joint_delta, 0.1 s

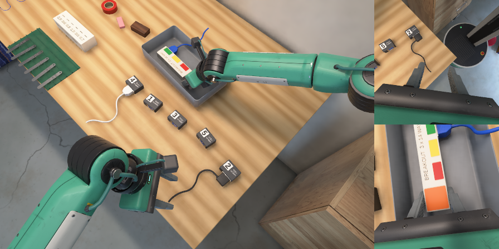R joints 96 39 -123 68 -92 38 36, 815 -359 20, 50 2 -87, 1 -100 -2, 45. L joints 93 20 -84 90 -60 85 -68, 524 -39 219, -37 -34 -87, -67 74 -1, 50. Torso joints 575. Camera 427 7 799, 30 -28 -91, -65 -76 2

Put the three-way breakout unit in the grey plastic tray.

R496498502496504498496490 L500499500497501501499500
